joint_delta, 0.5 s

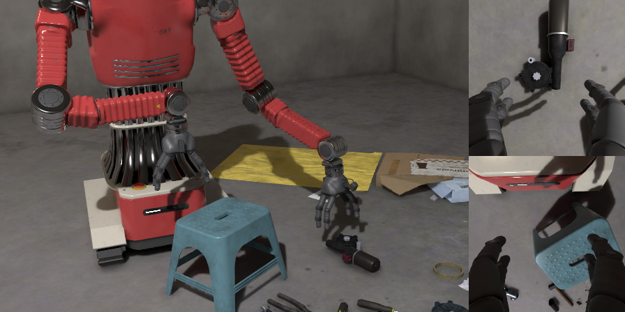R joints 82 13 -96 110 50 -90 9, 398 33 315, 0 0 -100, 0 100 0, 126, tips 18 -74 147, 18 74 147, -18 74 147, -18 -74 147. L joints 20 21 21 74 26 -65 82, 413 532 108, 12 4 -99, 31 -95 0, 120, tips 18 68 147, 18 -67 147, -18 -67 147, -18 67 147. Torso joints 35. Camera 1903 -239 899, -91 26 -32, 29 96 -4

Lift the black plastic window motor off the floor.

L554505493387500566473500t500500499i500499499m500499499r500501499
